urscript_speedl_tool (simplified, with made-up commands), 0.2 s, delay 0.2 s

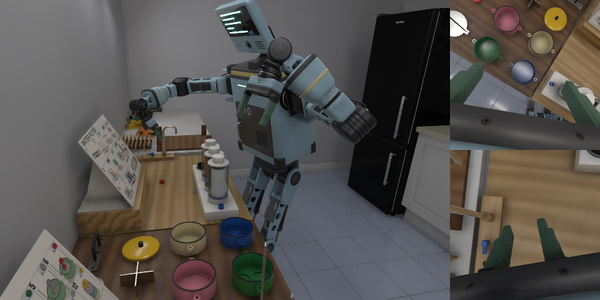R -358 472 1539, 42 88 24, 50 0 -87, 34. L 82 198 856, -38 90 -23, -53 -1 85, 110. Base. Camera 654, 0 33 94, 100 -1 0

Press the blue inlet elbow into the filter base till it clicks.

right: speedl(in_tool([-0.057, -0.212, 0.035, -0.23, -0.14, 0.44]), a=5)
right: rq_move(175)
left: speedl(in_tool([0.000, 0.000, 0.000, 0.00, 0.00, 0.00]), a=5)
left: rq_move(0)
set_base([0.000, 0.000, 0.00])
